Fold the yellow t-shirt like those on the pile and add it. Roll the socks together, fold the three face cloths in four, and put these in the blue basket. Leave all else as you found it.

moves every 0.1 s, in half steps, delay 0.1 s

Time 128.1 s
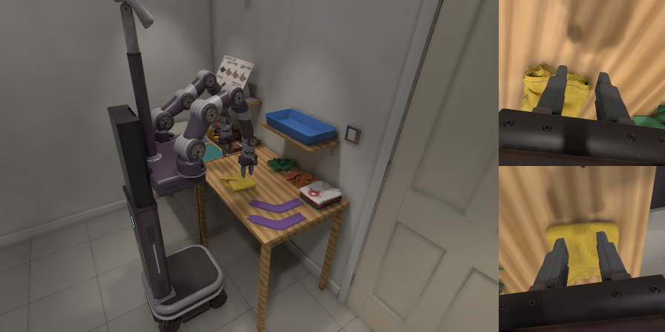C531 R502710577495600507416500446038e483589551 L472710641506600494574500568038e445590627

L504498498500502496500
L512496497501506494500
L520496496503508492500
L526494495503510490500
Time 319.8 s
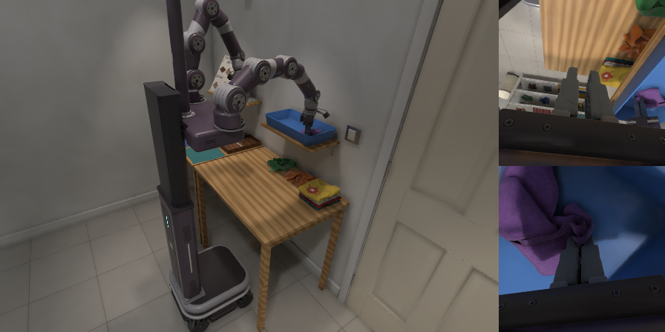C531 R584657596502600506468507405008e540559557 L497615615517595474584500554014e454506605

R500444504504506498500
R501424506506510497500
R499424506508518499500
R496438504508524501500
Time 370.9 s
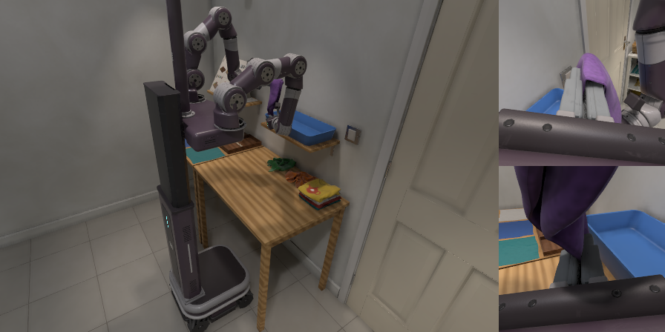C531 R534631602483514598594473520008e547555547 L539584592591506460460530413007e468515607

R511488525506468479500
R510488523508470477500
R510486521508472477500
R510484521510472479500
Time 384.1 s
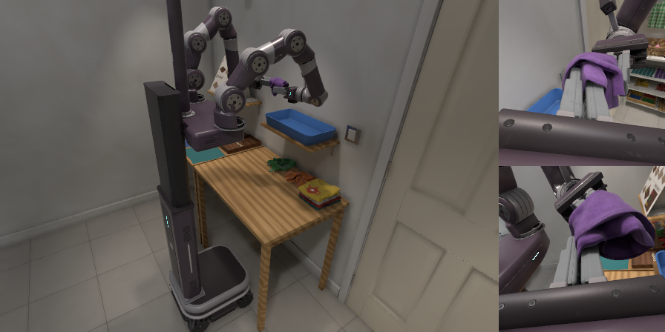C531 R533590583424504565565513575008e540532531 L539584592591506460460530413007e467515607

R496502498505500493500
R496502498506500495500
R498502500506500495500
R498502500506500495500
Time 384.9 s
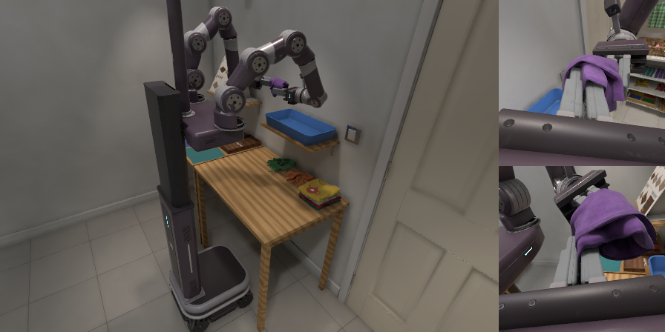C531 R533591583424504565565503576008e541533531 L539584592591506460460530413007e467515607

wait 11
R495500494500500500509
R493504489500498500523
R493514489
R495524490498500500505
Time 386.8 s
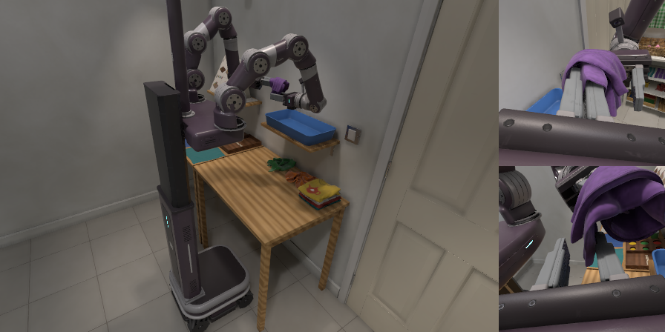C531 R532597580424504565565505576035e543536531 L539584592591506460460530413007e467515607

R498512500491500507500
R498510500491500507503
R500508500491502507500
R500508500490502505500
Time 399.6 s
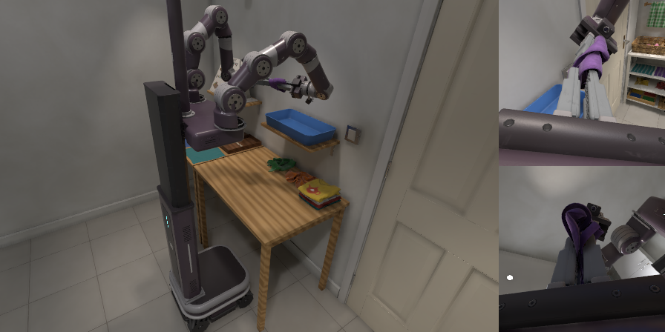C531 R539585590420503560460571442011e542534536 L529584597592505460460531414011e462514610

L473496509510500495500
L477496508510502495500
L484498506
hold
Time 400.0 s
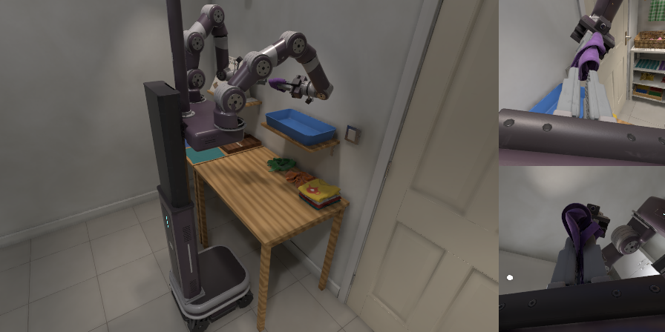C531 R539585590420503560460571442011e542534536 L523583599592505460461539416011e458514612

L498498498502500500500
hold
hold
L498500498
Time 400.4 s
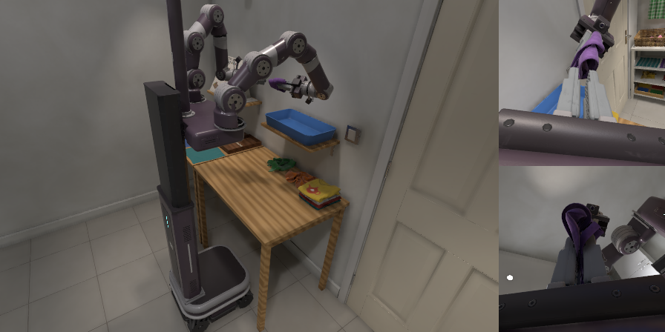C531 R539585590420503560460571442011e542534536 L523583599591506460461540417011e458513612

L500502500504498500500
L502504504512498499500
L505508506522498498500
L507512507528498495500
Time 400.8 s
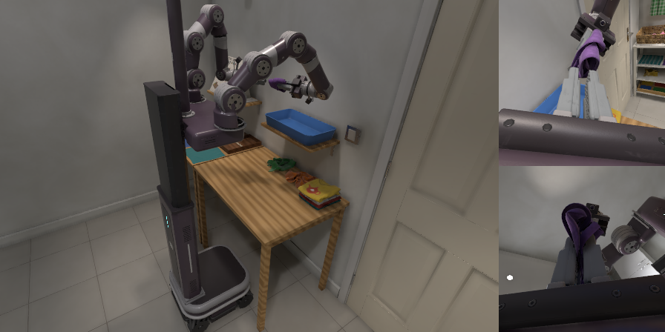C531 R539585590420503560460571442011e542534536 L523584600592507461462544418011e458513612

L507516509536498494500
L509520511544498496500e504498498
L509522513550498497500e506496495
L512526517556500496500e504496496
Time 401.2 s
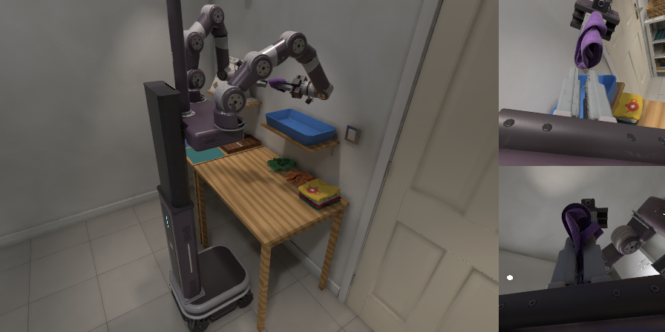C531 R539585590420503560460571442011e542534536 L526587602593513465465565432011e458514612

L512528519562502498500e503498494
L512530519566502499500e503496492
L510530521572504499500e505496491
L509532525578508500500e505498491
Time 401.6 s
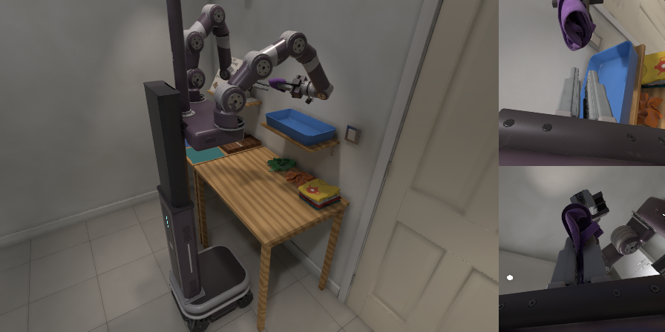C531 R539585590420503560460571442011e542534536 L529594606593525473467589469011e460513610

L509534525581512504500e505496491
L507534525583516508500e505496489
L505534526583520510500e505496487
L501534526586524514500e505496487
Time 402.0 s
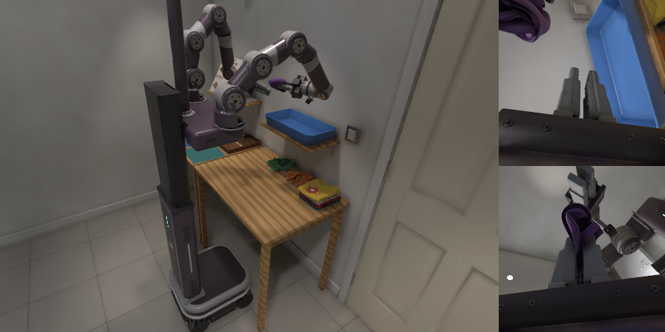C531 R539585590420503560460571442011e542534536 L531601612590540484465589528011e461513609

Re502502500 L498532524586528516500e507494489
L494532523584532520500e507496487
L492532521583536522500e505496485
L490530517579540526500e505496485
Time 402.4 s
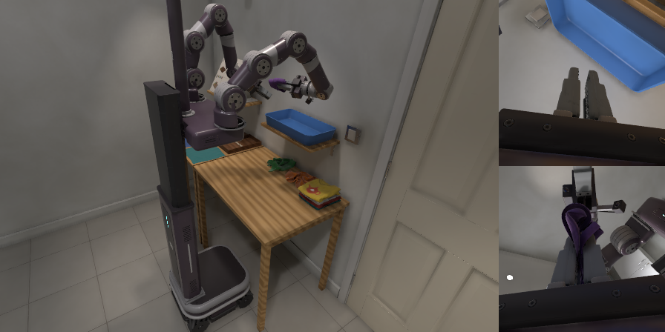C531 R539585590420503560460571442011e542534536 L532609618583556497470549582011e463512607

L485528514575544529500e505496487
L483528510571550531500e507498489
Re502504500 L477526512566550534500e507496491
L459526536556536541500e498496496
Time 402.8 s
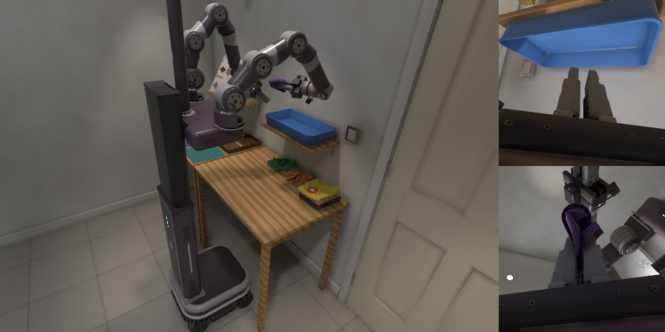C531 R539585590420503560460571442011e542534536 L530616621571570507498491600011e464512605

L439526550545524546500e492496499
L428522545531522549500e488494503
L424518528519524548500e490494505
L431514509509526545500
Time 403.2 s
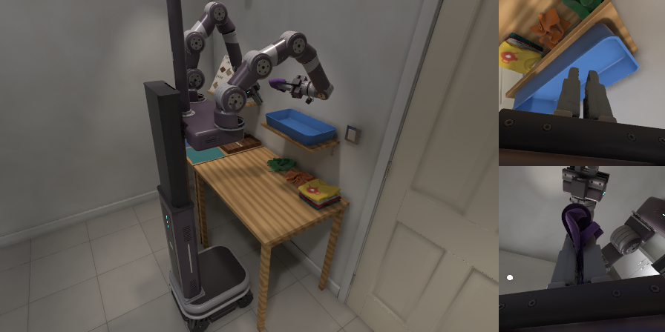C531 R539585590420503560460571442011e542534536 L518622630548586519529464589011e462511604

L437510496498528540500
L442506486489528533500
L453500475480526524500
L466496465478526516500
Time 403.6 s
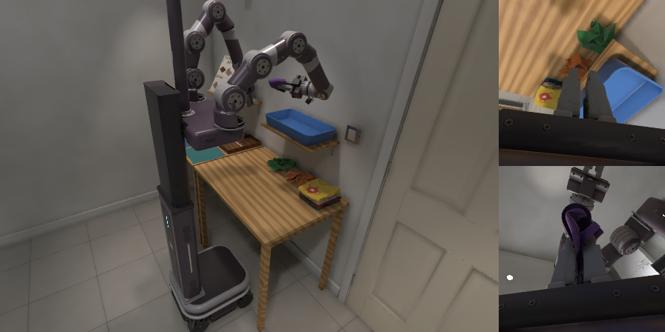C531 R539585590420503560460571442011e542534536 L505624629524596512556476579011e461509605

L476492460475526511500
L486486457474526505500
L494482460476524498500
L500482464478520496500
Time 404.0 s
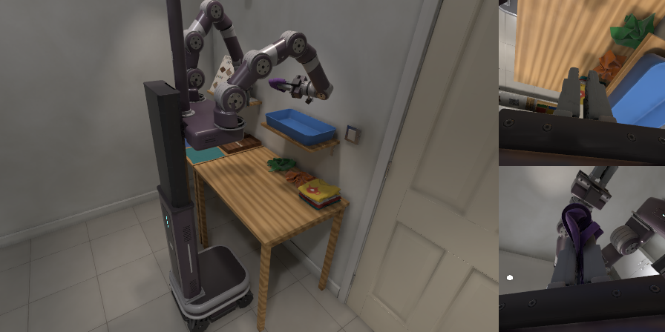C531 R539585590420503560460571442011e542534536 L500623620516598490573495568011e458509605

L505482469481518494500
L505482473485514491500
L504484480487512491500
L503488486489508493500
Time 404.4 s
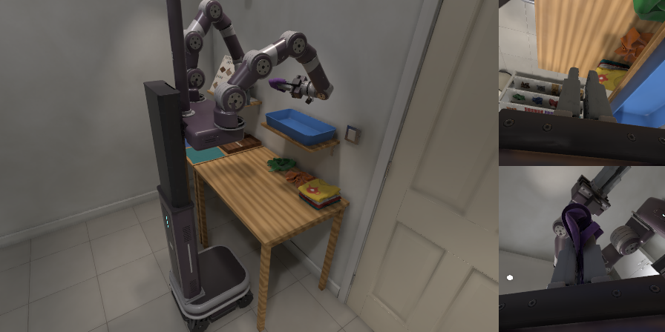C531 R539585590420503560460571442011e542534536 L501619613518595474582500558011e457509605

L503490490493504495500
hold
hold
R500500498500500498500
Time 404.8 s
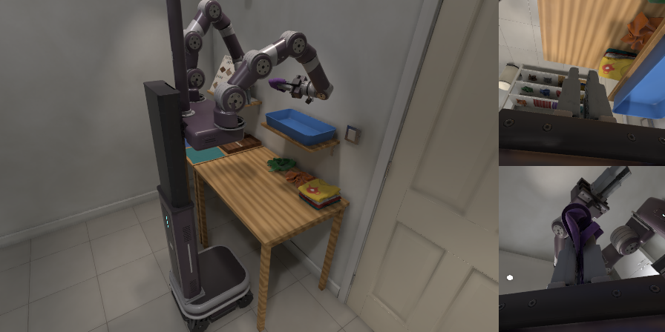C531 R539585590420503560460571442011e542534536 L502617611520593469584500554011e456509606

R506504499499500494500
R514510503501502490500
R527522505502504484500
R537530506502504478500
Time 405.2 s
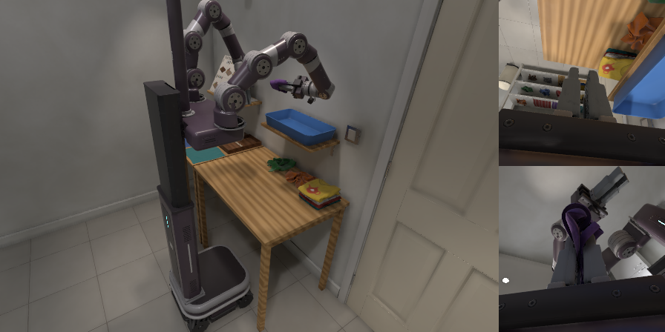C531 R542587590421508561463573443011e543534536 L502617611520593469584500554011e456509606

R541534508503504474500
R541536510503506472500
R539538512503506472500
R537538512503506472500
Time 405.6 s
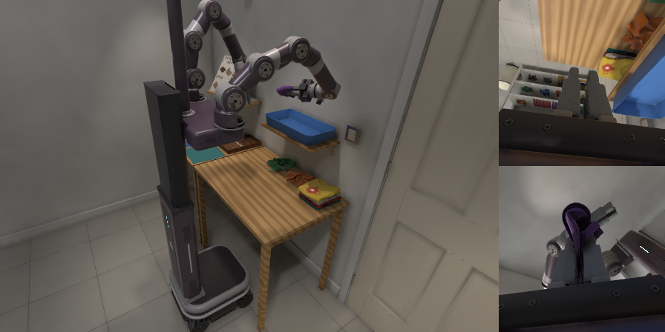C531 R551595592425521563476580445011e546538535 L502617611520593469584500554011e456509606

R536538515503506472500
R534538517503506470500
R530538519501504470500
R528540519501502472500
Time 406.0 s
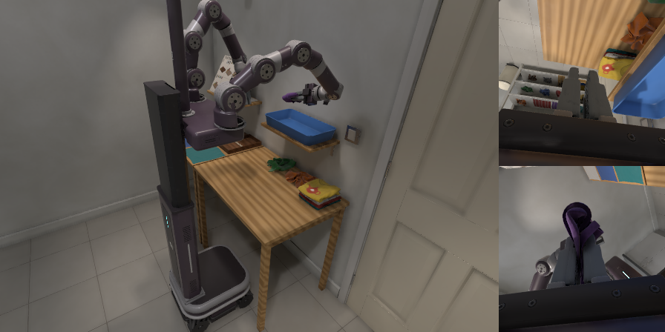C531 R560604596433534566491585447011e548542536 L502617611520593469584500554011e456509606

R528540521499500472500
R528540523499498470500
R524542524499498470500
R524542522497498470500
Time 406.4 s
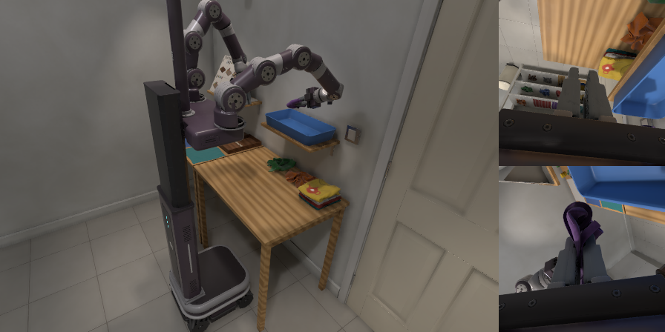C531 R566613601441547565509584447011e549546539 L502617611520593469584500554011e456509606

R522544522497498470500
R522546522499498470500
R520550522499498472500
R518554522497498472500
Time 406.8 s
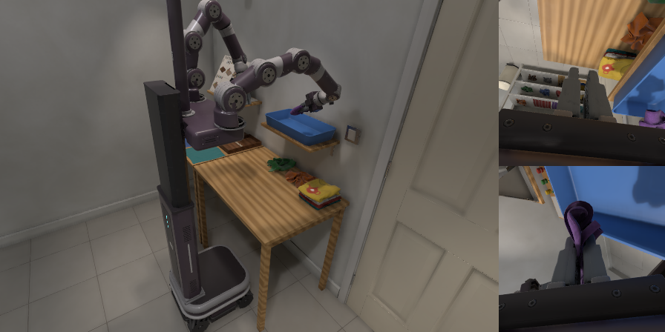C531 R572623606451559564527580446011e549550542 L502617611520593469584500554011e456509606

R516562521494502479500
R514566519492506485500
R508574515493508489500
R503576510493510493500
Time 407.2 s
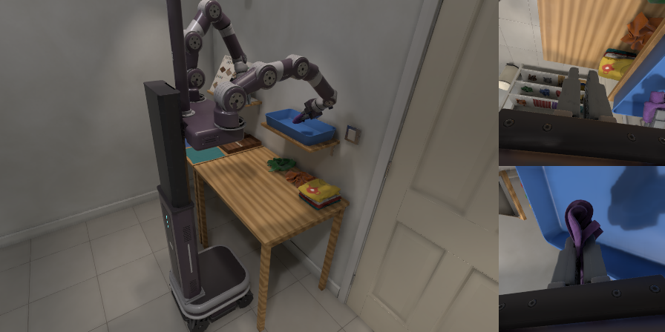C531 R576637610460568561536573442011e550556546 L502617611520593469584500554011e456509606

R498558504
R494536499498502496500
R492516497
hold
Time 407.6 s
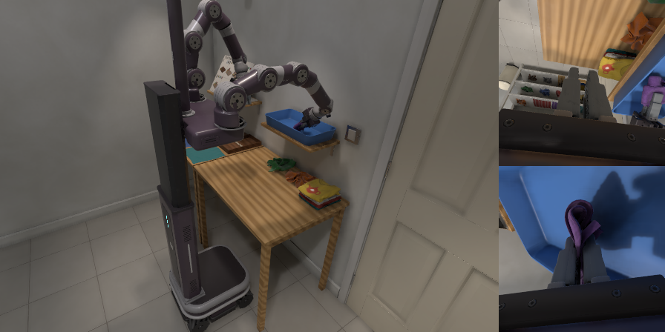C531 R576649611464571561536571439011e550564548 L502617611520593469584500554011e456509605

hold
hold
hold
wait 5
R500502498
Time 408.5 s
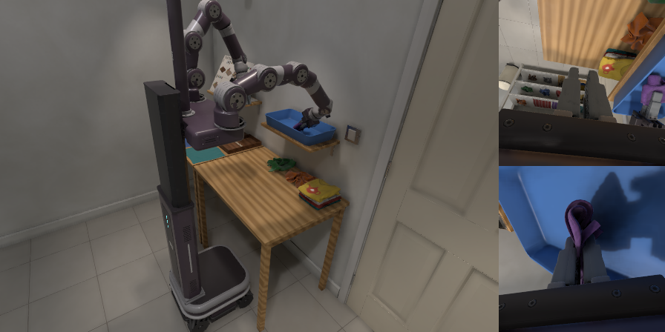C531 R575649611464571561536571439011e550564548 L502617611520593469584500554011e456509606

R500504496498500498500
R501508494496500496500
R501510492494498497500
R501512490494498497500
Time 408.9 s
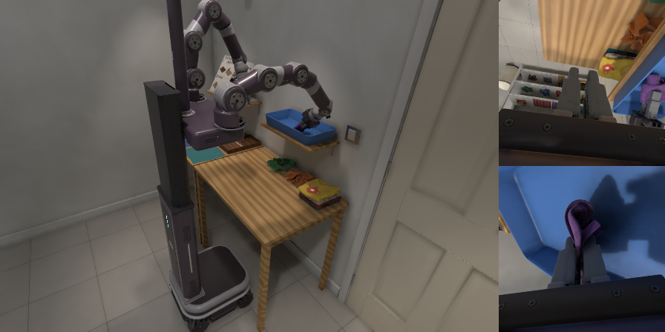C531 R576651610465572560536569438011e550564549 L502617611520593469584500554011e456509606

R501512490494500497500
R501510492496500496500
R499504494498500496509
R500500496498500496500
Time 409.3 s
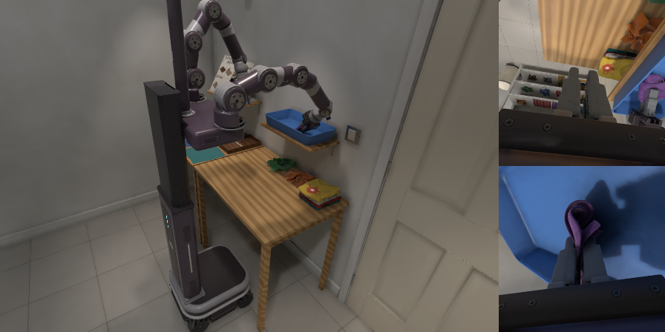C531 R577653609466575557538566435011e550565549 L502617611520593469584500554011e456509606

R500498498496498496516
R498498498494498497500
R500498496491500495505
R501498494491502495500
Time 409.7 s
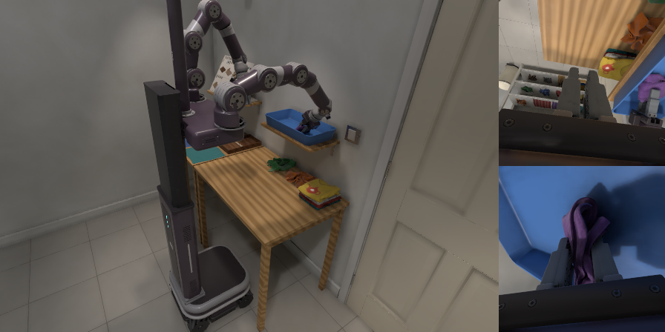C531 R577653608468578554540563433033e550564549 L502617611520593469584500554011e456509606

R501498494491500495505
R501500494491500495500
R501500492489500495500
R501500492489500495500
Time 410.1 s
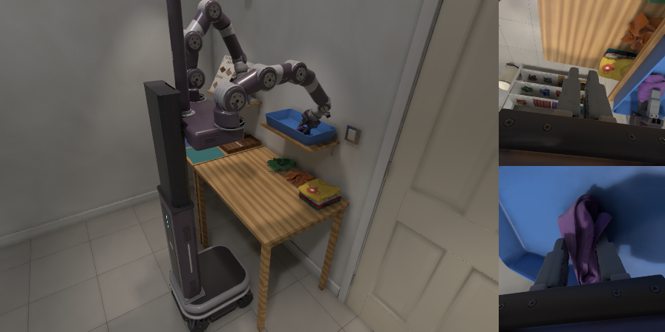C531 R578654607471582549542557429037e549562550 L502617611520593469584500554011e456509606

R503498492491500493503
R503500492491500493500
R503500490491500495500
R503500490491500495500
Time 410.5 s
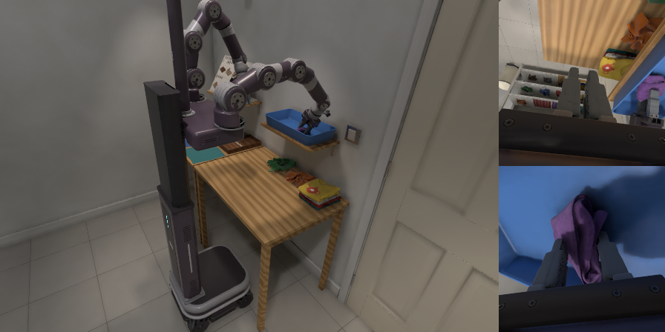C531 R579654605475587543544550425040e548560551 L502617611520593469584500554011e456509606

R505500489491500495503
R505500489491500495500
R503498490491500495500
R503496490489500495500
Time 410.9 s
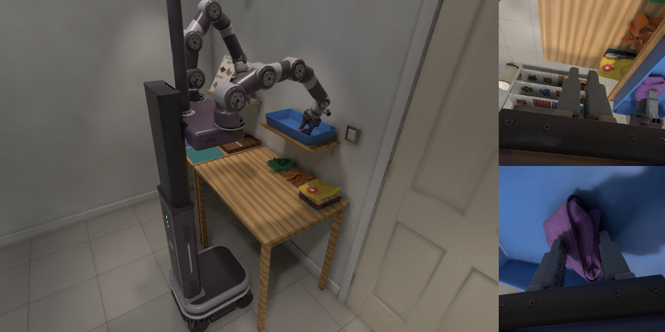C531 R580654603478590537546543422043e547560552 L502617611520593469584500554011e456509606

R503496488489500493500
R503496488491500493500
R503494488491500495500
R503492490494500497500
